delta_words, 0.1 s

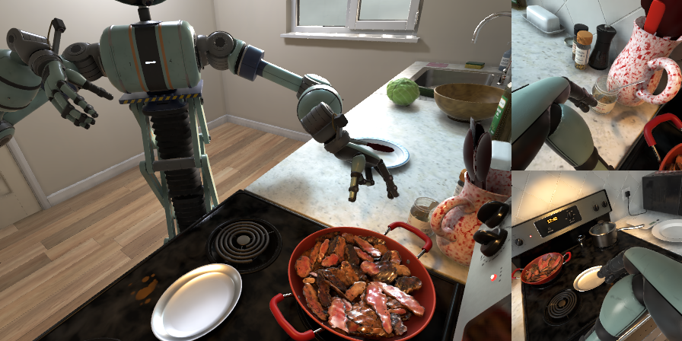R -368 200 649, 72 68 11, 10 5 -99, 96, tips 15 -12 123, 21 106 124, 4 106 125, -13 107 122. L 251 422 557, 8 74 -67, -93 -19 -32, 96, tips 15 12 123, 23 -106 124, 6 -106 125, -10 -41 66. Camera 518, -3 52 85, 100 6 0

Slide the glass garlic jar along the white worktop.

R right 0 L right 31 away 8 tipnear 1 ccw 6 tipright 4t500500500i500500500r500500500
